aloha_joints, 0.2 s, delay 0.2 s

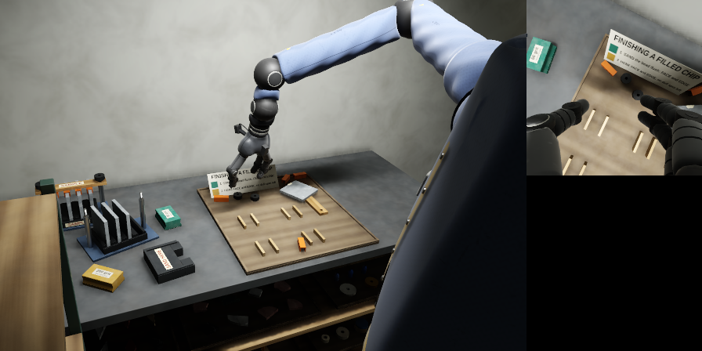R joints 110 61 -129 111 -61 -14 -119, 736 -477 989, 26 -10 -96, -25 -97 3, 83, tips 0 -53 177, 15 53 178, -15 52 179. Torso joints 817. Camera 97 611 1654, 41 -78 -46, -87 -49 5
[1.922, 1.061, -2.243, 1.944, -1.072, -0.241, -2.069, 0.55, 0.000, -0.053, 0.177, 0.015, 0.053, 0.178, -0.015, 0.052, 0.179, 0.817]

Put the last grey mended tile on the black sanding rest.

[1.868, 1.256, -2.129, 1.839, -1.208, -0.095, -2.385, 0.55, 0.000, -0.054, 0.176, 0.015, 0.053, 0.178, -0.015, 0.053, 0.179, 0.817]
